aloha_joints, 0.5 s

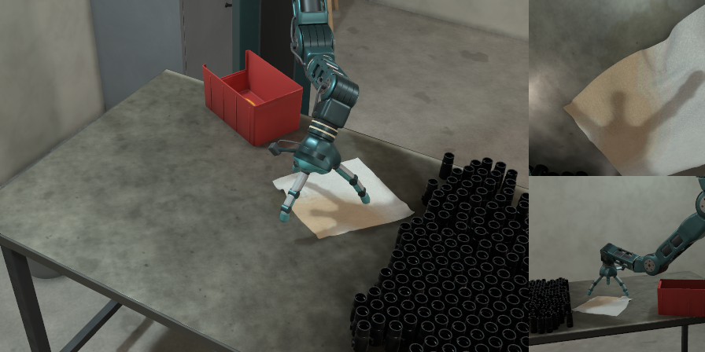R joints 7 40 64 -29 -73 -130, 643 -117 41, 7 1 -100, -57 82 -4, 148, tips 0 -108 135, 94 54 138, -94 54 138. Torso joints 604. Camera 1750 -554 1053, -75 22 -63, 26 97 2
[0.119, 0.697, 1.116, -0.508, -1.273, -2.265, 1.00, 0.000, -0.108, 0.135, 0.094, 0.054, 0.138, -0.094, 0.054, 0.138, 0.604]

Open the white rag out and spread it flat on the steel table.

[0.189, 0.637, 1.097, -0.483, -1.119, -2.256, 1.00, 0.000, -0.108, 0.136, 0.094, 0.054, 0.137, -0.095, 0.055, 0.137, 0.604]
